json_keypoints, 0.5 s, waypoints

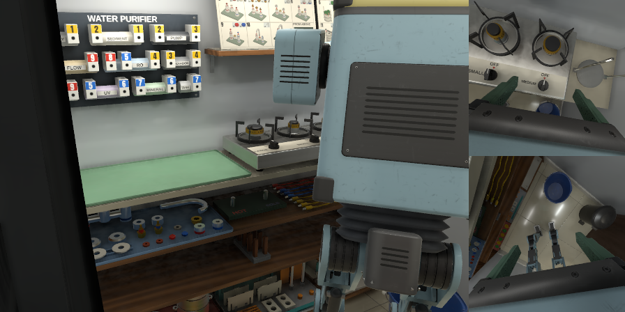R 310 -97 1053, 0 0 -100, 0 -100 0, 110. L 623 95 1004, 31 29 -90, 69 -73 0, 110. Base. Camera -974 118 1287, 91 27 -33, 28 -96 1
{"right": {"points": [309.3, -97.1, 1173.2, 309.9, -32.2, 1053.2, 309.8, -162.2, 1053.3]}, "left": {"points": [585.5, 59.8, 1112.3, 667.2, 47.7, 1003.8, 578.1, 141.9, 1003.7]}, "base": [0.0, 0.0, 0.000]}

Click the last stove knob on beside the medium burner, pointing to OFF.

{"done": true}
